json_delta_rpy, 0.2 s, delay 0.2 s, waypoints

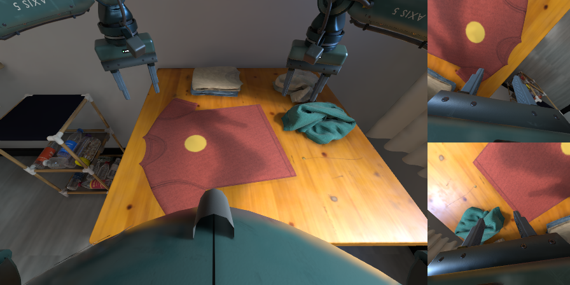R 515 -230 922, 0 0 -100, 33 94 0, 62. L 501 185 940, 0 0 -100, -39 92 0, 63. Base. Head 0 50. Camera 106 0 1202, 64 0 -77, 0 -100 0

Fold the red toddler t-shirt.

{"right": {"position": {"x": 21.5, "y": 11.0, "z": -27.0}, "rotation": {"roll": 0.5, "pitch": -0.3, "yaw": -14.7}, "grip": 0.37}, "left": {"position": {"x": 9.2, "y": 4.3, "z": -31.8}, "rotation": {"roll": 0.0, "pitch": 0.1, "yaw": 17.8}, "grip": 0.37}, "base": {"forward": 0.1, "left": 0.0, "turn_left": 0.0}, "head": {"pan": 0.1, "tilt": 0.0}}
